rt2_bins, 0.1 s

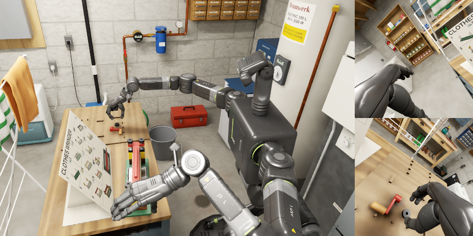R 640 -473 81, 0 1 -100, 100 2 0, 38, tips 15 20 125, 24 73 126, 6 73 125, -10 40 66, -21 39 59. L 495 330 272, 34 7 -94, -92 -18 -34, 96, tips 15 12 123, 21 -106 124, 4 -106 125, -13 -107 122, -28 -104 102. Base. Camera 443 807 881, -10 -84 -54, -99 10 3

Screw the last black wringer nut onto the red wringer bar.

0 129 126 127 128 128 128 154 128 128 128 128 128 128 128 128 128 128 128 128 128 128 128 128 128 128 128 128 128 0 128 128 128 128 128 128 128 128 128 128 128 128 128 128 128 128 128 128
